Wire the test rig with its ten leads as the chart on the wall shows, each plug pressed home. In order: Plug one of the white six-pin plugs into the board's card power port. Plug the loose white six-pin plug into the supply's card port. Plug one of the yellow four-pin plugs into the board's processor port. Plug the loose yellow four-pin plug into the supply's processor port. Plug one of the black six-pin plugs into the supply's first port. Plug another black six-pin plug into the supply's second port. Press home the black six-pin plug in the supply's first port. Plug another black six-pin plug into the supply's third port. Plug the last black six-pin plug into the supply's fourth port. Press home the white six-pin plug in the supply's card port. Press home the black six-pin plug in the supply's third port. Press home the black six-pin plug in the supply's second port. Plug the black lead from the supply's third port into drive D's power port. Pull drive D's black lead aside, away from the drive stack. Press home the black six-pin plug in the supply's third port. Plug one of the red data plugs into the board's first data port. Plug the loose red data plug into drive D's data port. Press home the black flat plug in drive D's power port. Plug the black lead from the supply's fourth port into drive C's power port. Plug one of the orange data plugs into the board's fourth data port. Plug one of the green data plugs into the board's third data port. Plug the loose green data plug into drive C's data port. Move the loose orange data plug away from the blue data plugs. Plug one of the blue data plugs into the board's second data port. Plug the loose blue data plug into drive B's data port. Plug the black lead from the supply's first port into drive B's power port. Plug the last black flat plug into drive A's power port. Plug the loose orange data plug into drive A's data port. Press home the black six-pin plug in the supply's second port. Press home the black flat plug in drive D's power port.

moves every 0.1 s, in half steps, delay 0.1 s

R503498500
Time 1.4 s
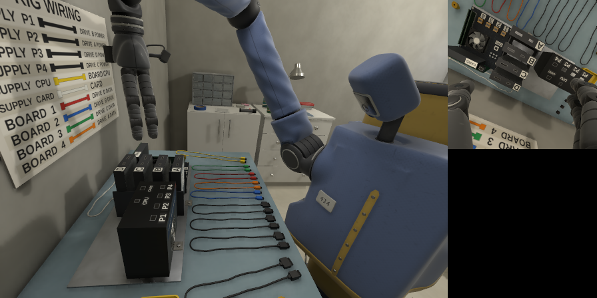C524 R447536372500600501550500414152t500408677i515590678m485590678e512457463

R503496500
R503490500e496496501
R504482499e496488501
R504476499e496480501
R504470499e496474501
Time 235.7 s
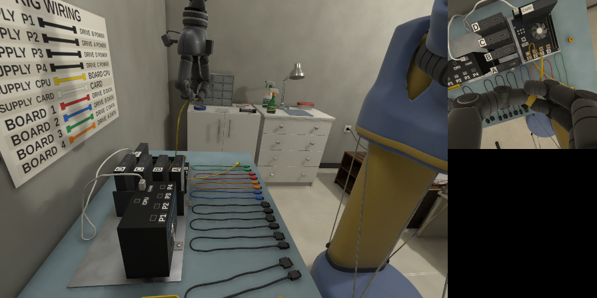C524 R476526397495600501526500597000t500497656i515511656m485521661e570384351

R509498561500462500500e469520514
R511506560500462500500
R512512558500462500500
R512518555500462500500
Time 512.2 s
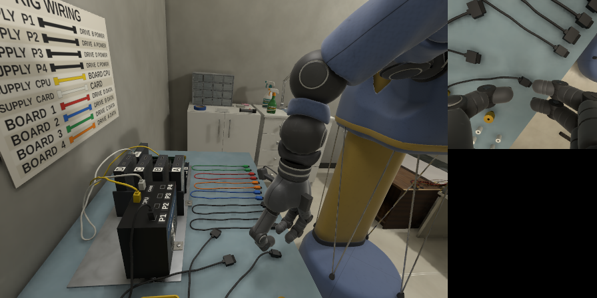C524 R534593340500600500582500557026t500475659i515523660m485523660e608425324

R499504501501464501500e499526487
R497504503501464501500
R499504504501464501500
R499504504501464501500
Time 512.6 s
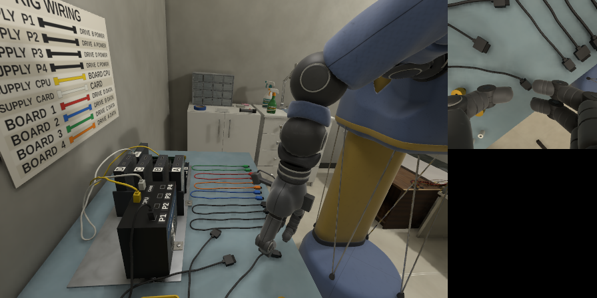C524 R533594340499600501563500578026t500475659i515523660m485523660e611430321

R499504501500464503500
R499504501500464503500
R499504501500462503500e500524492
R497504503500462503500
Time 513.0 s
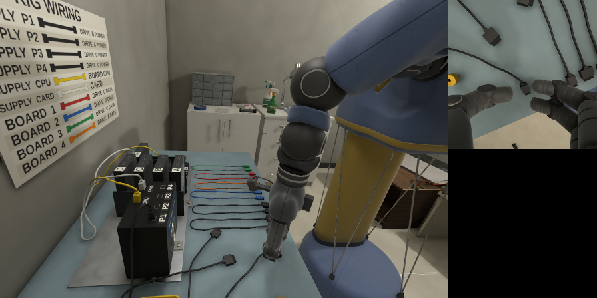C524 R533596340497600501539500592026t500475659i515523660m485523660e614435318

R499504504500464503500
R499502504500464503500
R497502503499464501500
R497504503499466501500
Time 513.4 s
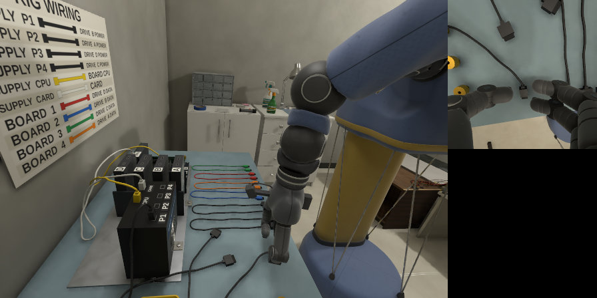C524 R532597340495600501512500599026t500475659i515523660m485523660e616439316

R500502503500478500500
hold
hold
R501496501
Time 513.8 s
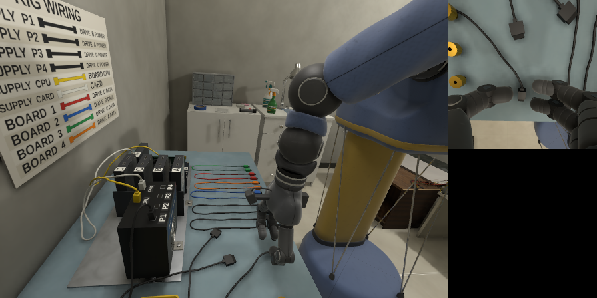C524 R531598340495600500495500600026t500475659i515523660m485523660e616442315

R501500501t500501500i500499500m500499500
R503514503500498503500
R503528503
R503528503
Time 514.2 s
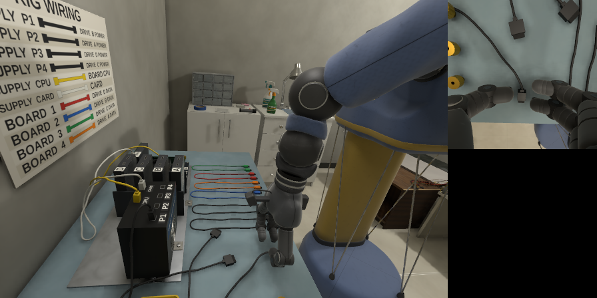C524 R532601340494600500494500600024t500476659i515523660m485522660e617443314

R501518501
R501506501
Re489504503
hold
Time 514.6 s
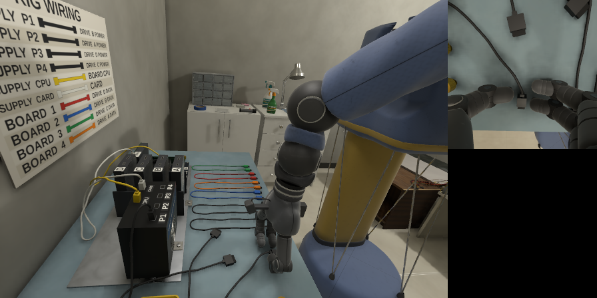C524 R532605340494600500494500600024t500476659i515523660m485522660e616447313

hold
R503498503
R504498504
hold
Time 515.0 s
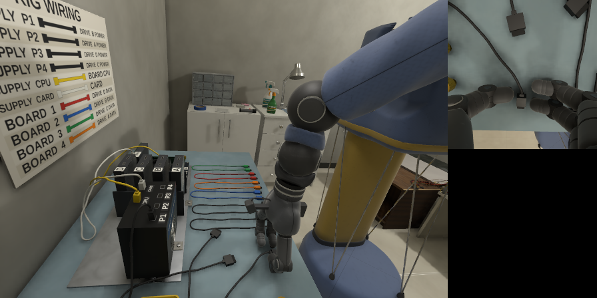C524 R532605340494600500494500600024t500476659i515523660m485522660e616447314

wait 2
R503496500
R506496500
R504496501
hold
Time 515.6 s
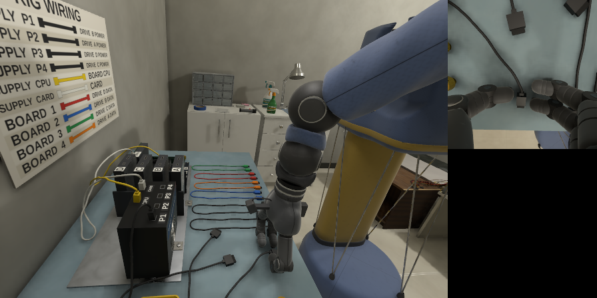C524 R532605340494600500494500600024t500476659i515523660m485522660e616446314

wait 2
Rt500504500i500496500m500496500
Rt500505500i500495500m500495500
Ri500495500m500495500
Rt500503500i500495500m500495500
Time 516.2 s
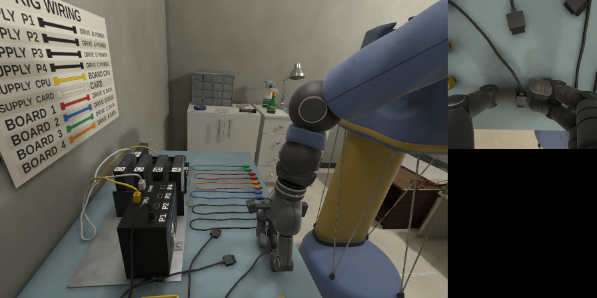C524 R532605340494600500494500600018t500479659i515520660m485519660e616446314

Rt500503500i500495500m500495500
Rt500503500i500495500m500495500
Rt500501500i500495500m500499500
Rt500499499i500495500
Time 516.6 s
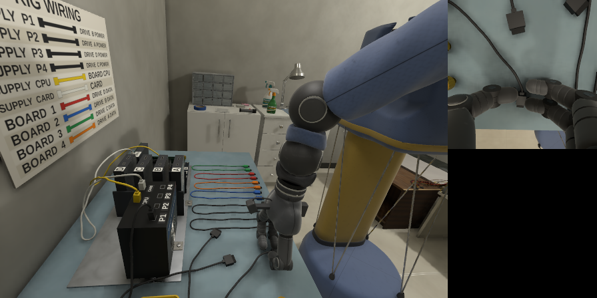C524 R532605340494600500494500600009t500482659i515514660m485514661e616446314

Ri500495500
Rt500501499i500500499m500498499
Rt500504499i500500499m500497499
Rt500506498i500499499m500496498
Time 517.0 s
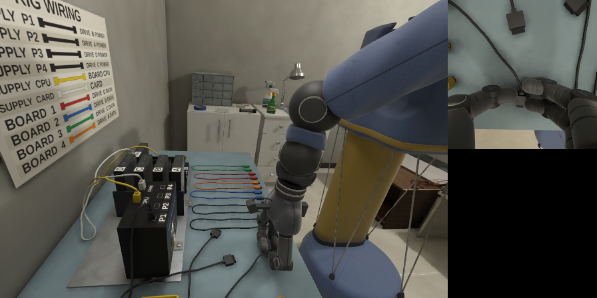C524 R532605340494600500494500600008t500481658i515509660m485515661e616446314

Rm500496498
Ri500498499m500495498
Rt500504498
hold
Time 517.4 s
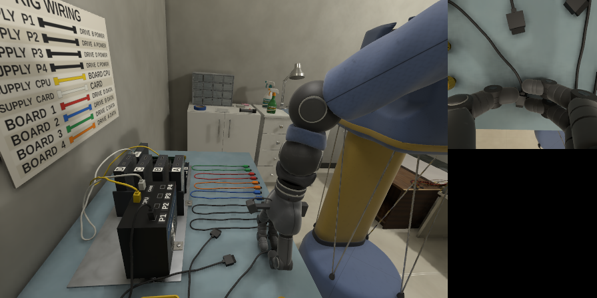C524 R532605340494600500494500600005t500484658i515509659m485514660e616446314

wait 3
R501498501
hold
hold
R500500503494498500500
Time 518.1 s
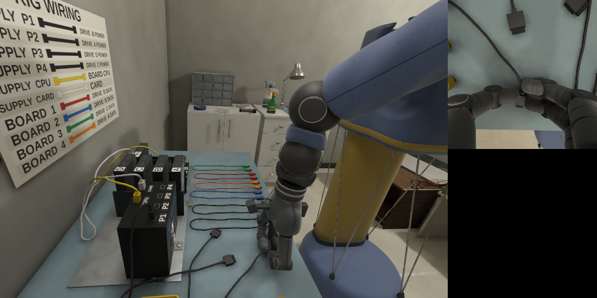C524 R532605340494600500494500600005t500484658i515508659m485514660e616447314

R500504503492498500500
R500506503492500500500i500499500
R500506503493500498500
R501504501
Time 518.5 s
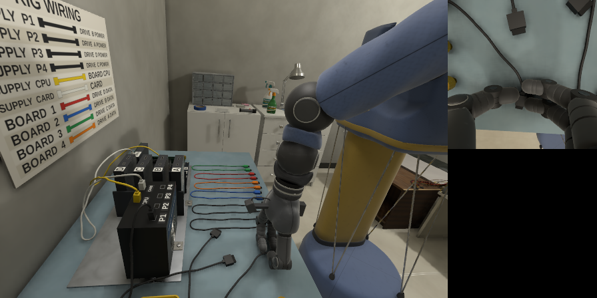C524 R532606340495600495493504600005t500484658i515508659m485514660e613446314

R501504501t500503499
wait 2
Rt500504498i500498499
Rt500509496i500495497m500491496
Rt500513493i500491495m500487494
Rt500514492m500486493
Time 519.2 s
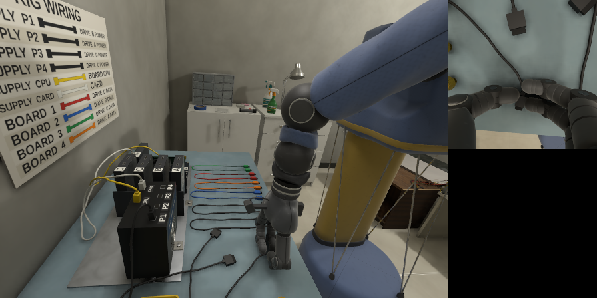C524 R532606340495600494493506600005t500484658i515508659m485514660e611447315

hold
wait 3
R499496504
R496490507
R489484511499500501500
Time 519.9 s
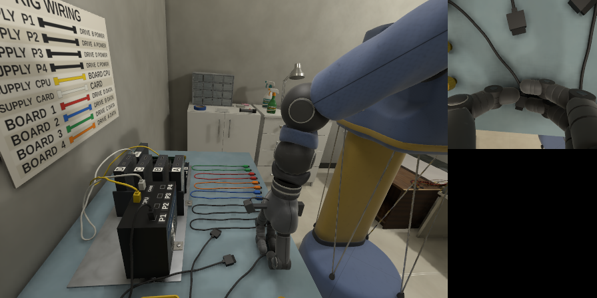C524 R532606340495600494493506600003t500485658i515506658m485515661e611446315

R481480515
R473482521
R469484525
R464488526
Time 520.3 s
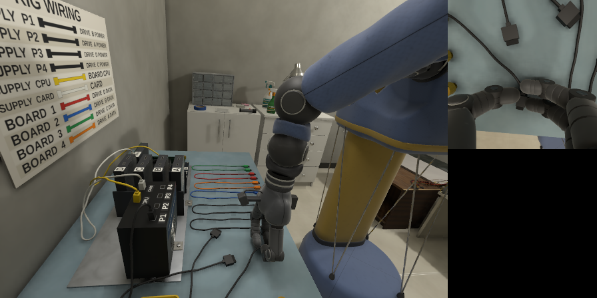C524 R527603343495600493493506600003t500485658i515506658m485515661e608445316

R466492525e457506514
R479494518
hold
hold
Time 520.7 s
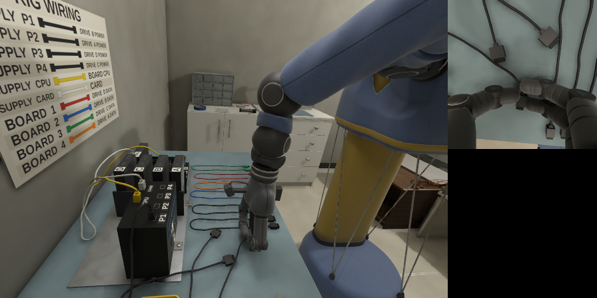C524 R521602348495600493493506600003t500485658i515506658m485515661e601445319

hold
hold
R497496503
R473486504
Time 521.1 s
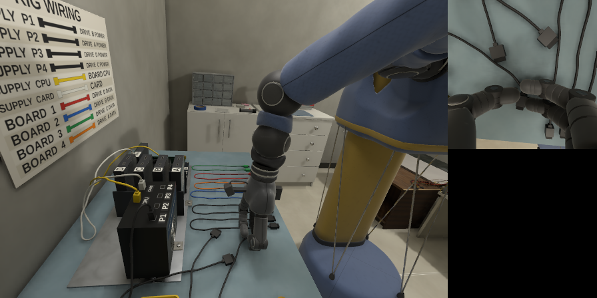C524 R521602348495600493493506600003t500485658i515506658m485515661e601445319

R449476505
R435476505
R428478506e445504523
R426480505e440506528
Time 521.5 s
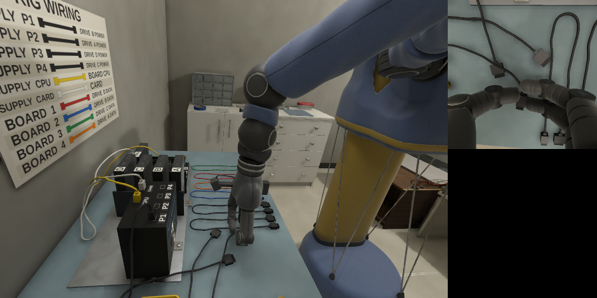C524 R511598349495600494493506600003t500485658i515506658m485515661e595445322

R429482505e445508526
R456488504
R487492501
hold
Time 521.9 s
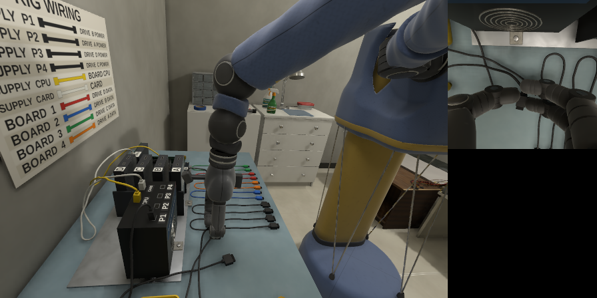C524 R497596349495600493493506600003t500485658i515506658m485515661e586444326

hold
hold
R500496503500500503500
R503482497501498516500
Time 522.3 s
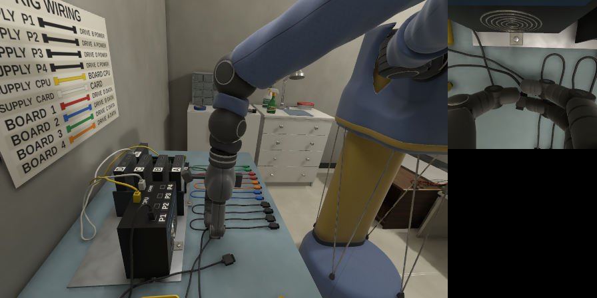C524 R497595349495600493493506600003t500485658i515506658m485515661e586444326

R506466492502496531500
R511456489502494540500
R510456490501494541500
R507458493501494541500t500514492i500492495m500485492
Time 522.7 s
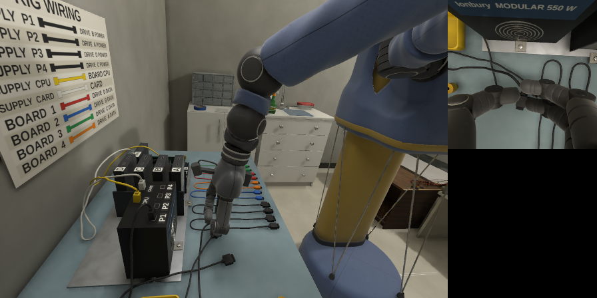C524 R497590347477597494489504599003t500485658i515506658m485515661e602444319

R504462493501494538500e602532462
R506462492501496538500e601540466
R504462490500496540500e606552466
R504464490499494542500e606568469
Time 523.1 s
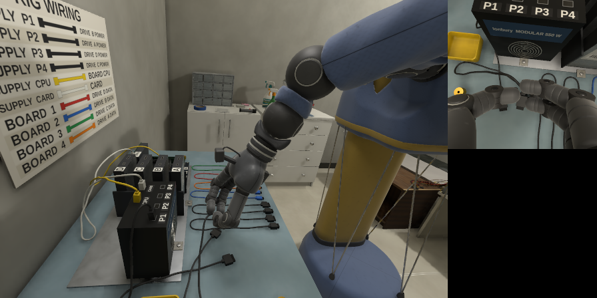C524 R497581345451587493485500599002t500485658i515505658m485515661e624449311

R502466493499494542500
R499466493498496541500
R496466490498496541500
R493468490498494541500
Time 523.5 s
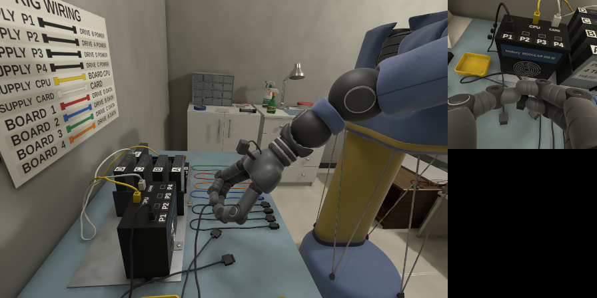C524 R497574343428569489481496598000t500486658i515500655m485516662e646463305

R489470489498494541500e576626492
R486474489497494542500
R483476488495494541500
R482478487495494541500e542644515
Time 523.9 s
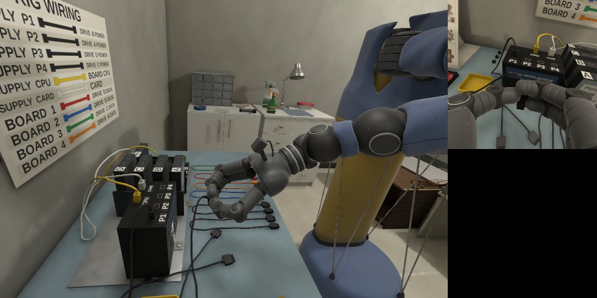C524 R493567340413546485479491597000t500486658i515500655m485516662e662486304

R476478487495496544500e527646522
R473480487495496544500e512646527
R470480487495494544500e495644532
R461484491495494541500
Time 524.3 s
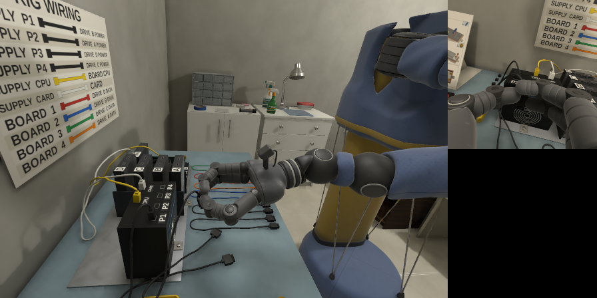C524 R488562336404519481478487597000t500486658i515500655m485516662e668513308

R449488497495494538500
R443494505495494530500
R443500511497496517500e435566522
R443502516e435538513
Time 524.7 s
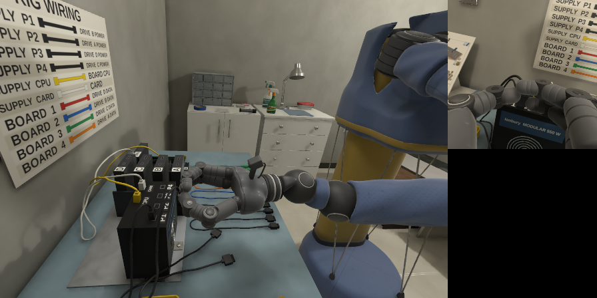C524 R478560334403495476477484596000t500486658i515500655m485516662e661538314

R450504518e440526511
R470502512
hold
hold
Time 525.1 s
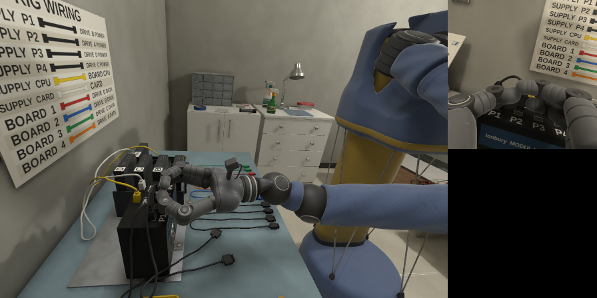C524 R467561337403492476477484596000t500486658i515500655m485516662e650543316

hold
R501498501500502503500
R501504501501506504500
R504510499506510506500
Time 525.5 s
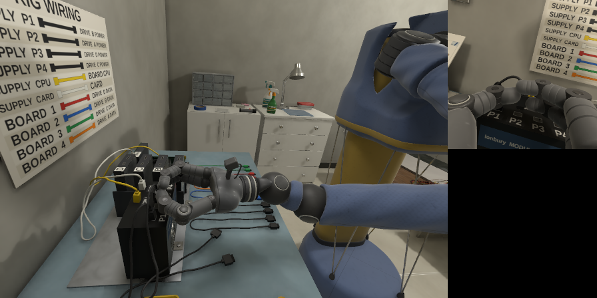C524 R467561337403491476478484596000t500486658i515500655m485516662e650543316

R504506499
hold
hold
hold
R501498501500502497500t500516490i500496498m500481490
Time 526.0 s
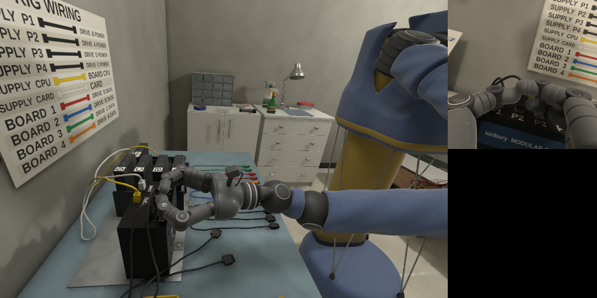C524 R468563337403489480483481597000t500486658i515500655m485516662e651544317

R503500500499504496500m500480490
R503500500t500517489i500495498m500479489
R503500500t500517489
R501500504i500494497m500478488
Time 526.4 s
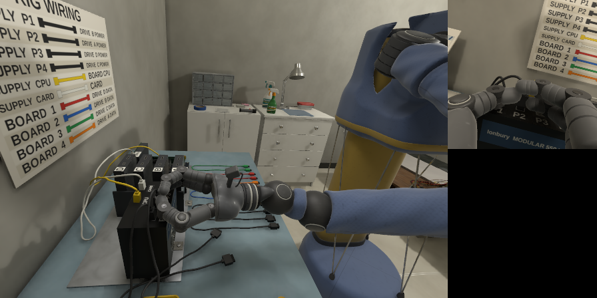C524 R468564336402491482484482597000t500487658i515500655m485516662e652542316

R501502504
R500502503
R501502501
R501502501
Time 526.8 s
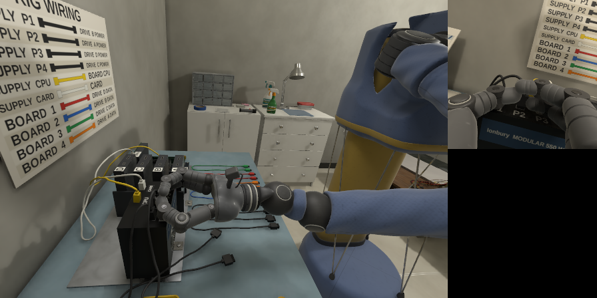C524 R468564337402491482484482597000t500487659i515499656m485516662e652542316

hold
hold
R501504504
hold
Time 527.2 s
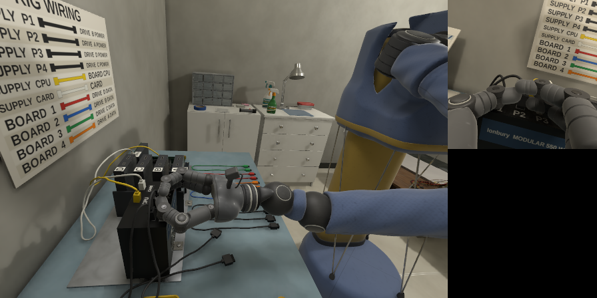C524 R468564337402491482484482597000t500487659i515499656m485517662e652542316

R501504501
R501504499
R501504501
R501504504499500499500
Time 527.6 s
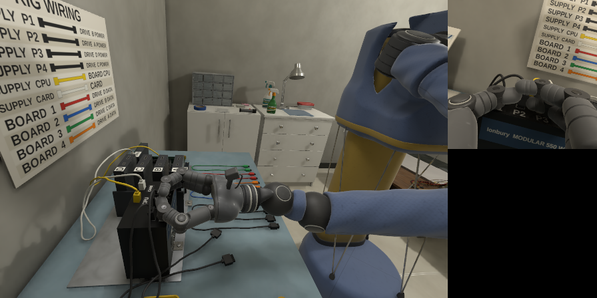C524 R468565337402491482484482597000t500488659i515499656m485517663e652543316

R501506501
R503506500t500517488i500494496m500476487
hold
hold
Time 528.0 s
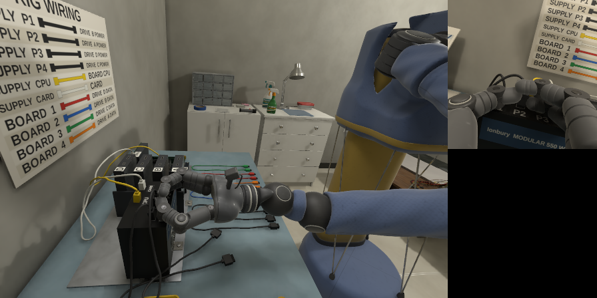C524 R468565337402491482484482597000t500488659i515499656m485517663e652542316

R501504501
hold
hold
R503506503
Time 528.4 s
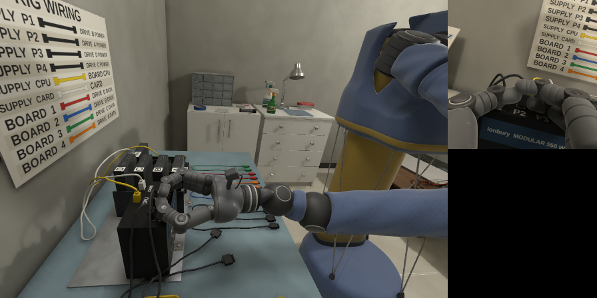C524 R468565337402491483484482597000t500488659i515499656m485517663e652542316

hold
R501506501
R501506499e494500500
Re494500500
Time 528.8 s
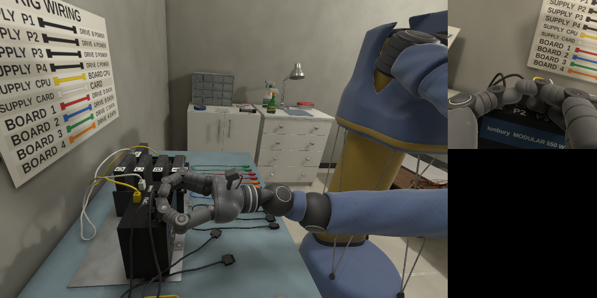C524 R468565337402491483484482597000t500488659i515499656m485517663e652543316

R501508501
hold
R503508500
hold
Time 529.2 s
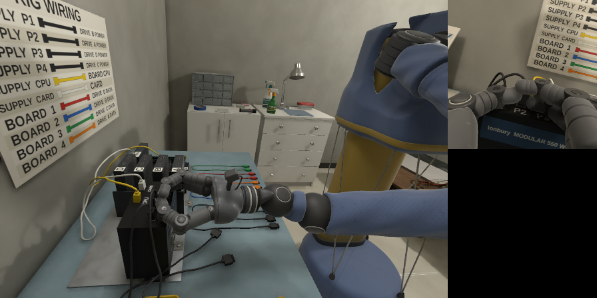C524 R468565337402491482484482597000t500488659i515499656m485517663e651542316

R501504501
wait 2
R501502501t500509495i500497498m500486494
R501500501t500500499i500499500m500499500
Rt500498500i500501500m500501500
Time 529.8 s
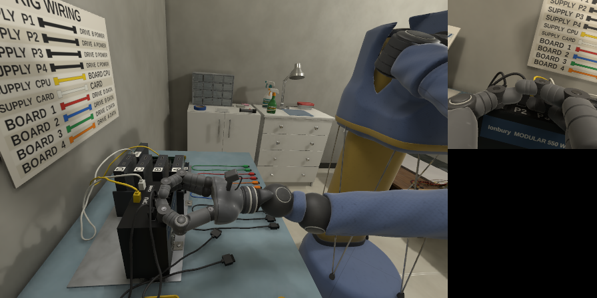C524 R468566336402492482484482597000t500488659i515499656m485517663e652542316

R504500501t500497500i500503500m500503500
R514496503t500496500i500504500m500504500
R525494506t500492500i500513501m500507498
R535484508t500483500i500520503m500513497
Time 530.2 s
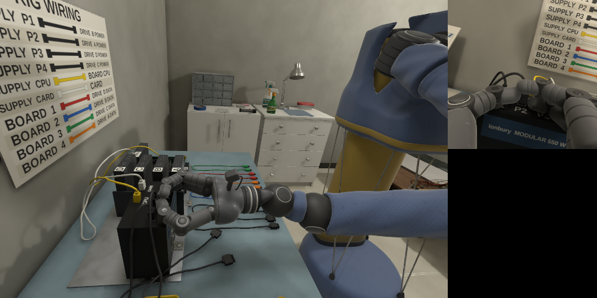C524 R469566336402492482484482597003t500485659i515501656m485520664e653542316

R541472510t500487500i500520503m500511497e528484495
R544458510t500494500i500514502m500503498e533472491
R542450512t500501500i500507501m500496499e534470489
R530464507
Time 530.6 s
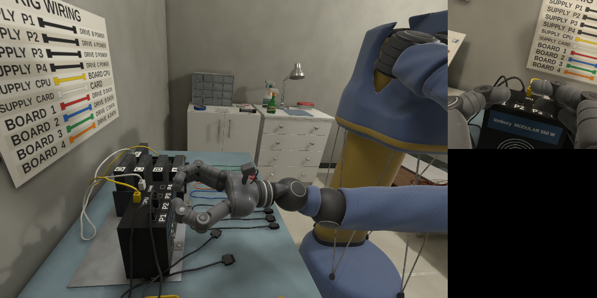C524 R477561338402492482484482597034t500471659i515523659m485531660e660539315

hold
hold
hold
Ri500501501
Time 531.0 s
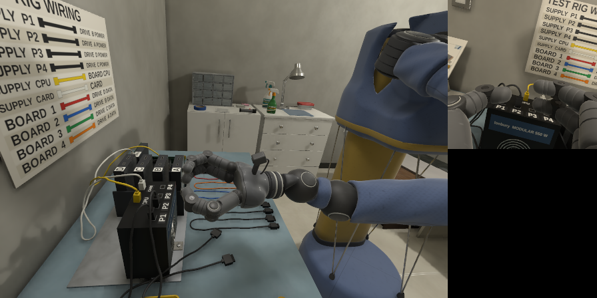C524 R480557339402492482484482597031t500473659i515525660m485526660e663536314

Rt500493507i500508507m500507507
Rt500475517i500528518m500527518
Rt500451519i500550519m500549519
Rt500448510i500553509m500553509
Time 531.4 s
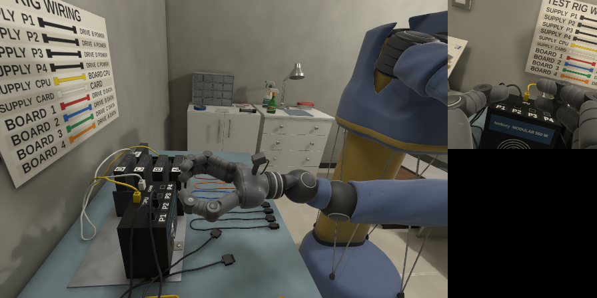C524 R480557339402492482484482597051t500463668i515536669m485536669e663536314

Rt500464501i500535500
Rt500482497i500516497m500517497
Rt500494498
hold
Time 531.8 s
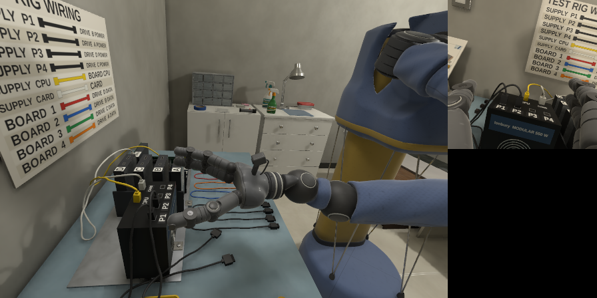C524 R480557339402492482484482597152t500410678i515588679m485589679e663536314

R501496501501500499500t500504500i500496500m500496500
R500492500503506486500t500511500i500488500m500488500
R499486499505510470500t500511500m500488500
R500482494503512463500t500509499i500490499m500490499e491344456
